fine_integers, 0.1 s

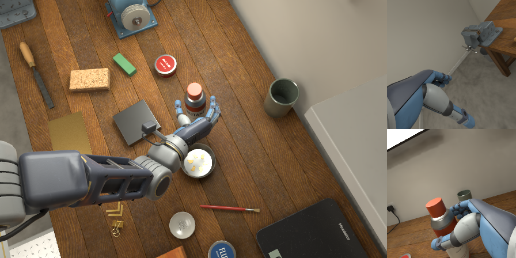R 289 -765 128, 88 -32 -34, -34 -94 0, 69, tips 13 -1 105, 18 81 106, 3 80 105, -10 79 102. L 644 -93 208, 0 0 -100, -100 0 0, 81, tips 13 10 103, 18 -89 104, 3 -89 105, -11 -90 102. Camera 16 -666 783, 31 -10 -95, -40 -92 -4
28860,-76464,12817,23821,-4145,16699,6907,1264,-115,10475,1763,8061,10561,341,8044,10529,-1043,7934,10218,64389,-9326,20850,-22198,22229,20,8060,1260,1029,10332,1775,-8899,10427,337,-8948,10526,-1056,-9013,10209

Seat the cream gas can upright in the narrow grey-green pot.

29345,-76605,12833,23812,-4142,16702,6545,1261,322,10527,1762,7763,10517,341,7830,10530,-1049,7934,10221,64366,-9292,20842,-22202,22225,3,8060,1260,1029,10332,1775,-8899,10427,337,-8948,10526,-1056,-9013,10208
